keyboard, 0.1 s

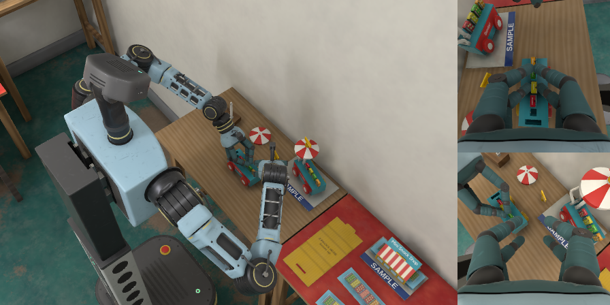R 116 1426 958, 1 77 64, 100 0 -2, 32, tips 19 -24 131, 19 24 131, -19 24 131, -19 -24 131. L 39 1490 1028, 48 72 -50, -79 11 -61, 0, tips 19 6 130, 19 -7 130, -19 -11 131, -19 12 131. Base. Camera 1578, -1 81 58, 100 2 0

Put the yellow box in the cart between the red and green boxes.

L> d1 f2 w1 j2
